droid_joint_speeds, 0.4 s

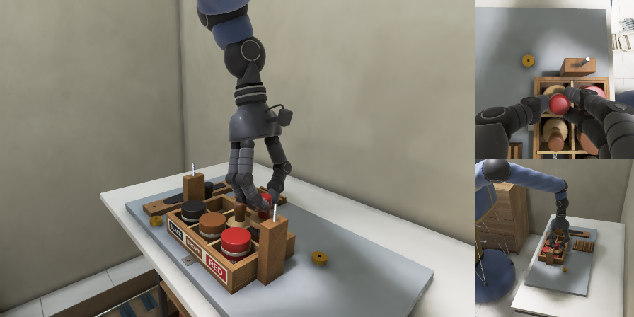R joints 121 22 -132 102 -74 17 -20, 773 -231 147, 0 -30 -95, -100 0 0, 17, tips 0 -17 177, 15 21 178, -15 23 178. Torso joints 534. Base. Camera 445 -565 376, 58 75 -31, 80 -60 3

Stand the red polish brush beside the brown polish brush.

[-0.12, 0.00, -0.01, -0.08, 0.04, 0.00, -0.05, 0.98, 0.000, 0.000, 0.000, 0.000, 0.000, 0.000, 0.000, 0.000, 0.000, 0.000, 0.000, 0.000, 0.000]
